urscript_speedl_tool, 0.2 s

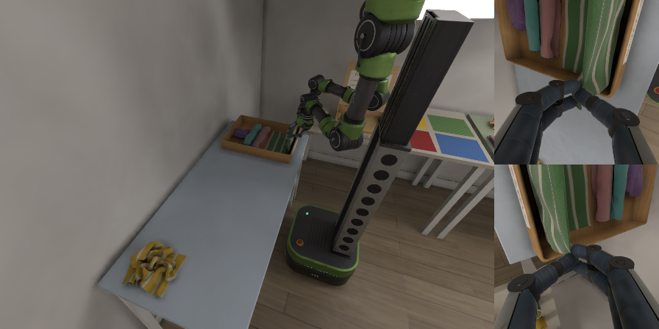R 342 778 1379, -52 83 20, -77 -56 30, 0, tips 0 -9 144, 12 2 146, -12 2 145. L 254 779 1148, -52 83 20, 78 55 -30, 0, tips 0 5 145, 12 -5 146, -12 -5 146. Base. Camera 1760, 0 66 75, 100 0 0

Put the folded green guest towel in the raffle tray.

speedl(in_tool([-0.003, -0.026, 0.026, 0.08, 0.00, 0.00]), a=5) # right
rq_move(255) # right
set_thumb([0.000, 0.000, 0.000]) # right
set_index([0.000, 0.000, 0.000]) # right
set_middle([0.000, 0.000, 0.000]) # right
speedl(in_tool([0.001, 0.028, 0.020, -0.10, 0.01, -0.01]), a=5) # left
rq_move(255) # left
set_thumb([0.000, 0.000, 0.000]) # left
set_index([0.000, 0.000, 0.000]) # left
set_middle([0.000, 0.000, 0.000]) # left
set_base([0.000, 0.000, 0.00])
